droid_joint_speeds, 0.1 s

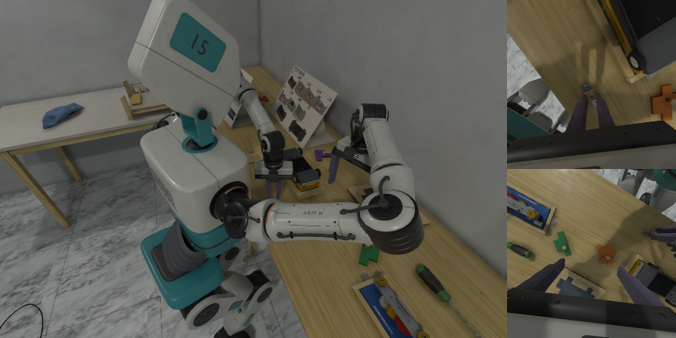R joints 142 57 -123 108 -62 94 -136, 400 -299 934, 0 0 -100, 0 100 0, 128. L joints 118 -3 -106 108 -67 66 150, 286 -71 793, 0 -1 -100, 74 -67 0, 20. Torso joints 200. Base. Camera -156 -571 1506, 44 62 -65, 79 -61 -5

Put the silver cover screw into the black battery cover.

[0.00, 0.00, 0.00, 0.00, 0.00, 0.00, 0.00, 0.00, -0.04, -0.02, -0.06, 0.00, -0.06, -0.05, 0.01, 0.84, 0.000, 0.000, 0.000, 0.00]
